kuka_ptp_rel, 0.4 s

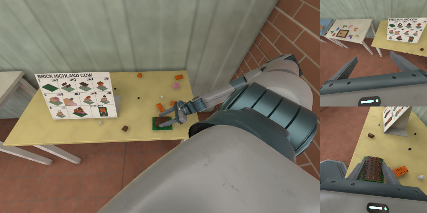R joints -1 76 -55 113 -6 0 -130, 398 -334 46, 51 58 -64, 75 -66 0, 63. L joints 92 82 -45 139 91 -95 -142, 462 397 594, 68 -3 -73, -24 -95 -18, 128. Torso joints 805. Base. Head -43 55. Camera 105 -49 779, 42 -39 -82, -68 -73 0

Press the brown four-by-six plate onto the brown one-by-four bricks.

R: PTP_REL {A1 2.35, A2 -1.05, A3 -2.81, A4 -1.66, A5 -0.46, A6 0.13, A7 0.24}
R: GRIP(52.8)
L: PTP_REL {A1 -0.06, A2 -0.34, A3 -0.12, A4 -0.20, A5 -0.23, A6 -0.13, A7 0.02}
